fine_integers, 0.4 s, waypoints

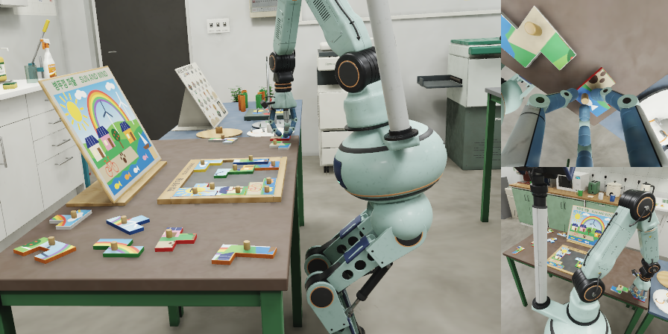R 207 -251 26, 0 0 -100, 22 -98 0, 23, tips 0 -19 146, 16 10 146, -17 10 147. Base. Camera 142 1630 402, 10 -96 -26, -99 -9 -6
20698,-25130,2602,31189,3407,58,2260,0,-1938,14641,1632,989,14619,-1680,976,14681,0,0,0

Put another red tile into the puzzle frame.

20703,-25138,2606,31187,3409,59,774,0,-1072,14647,1051,675,14628,-872,499,14602,-21,-6,0
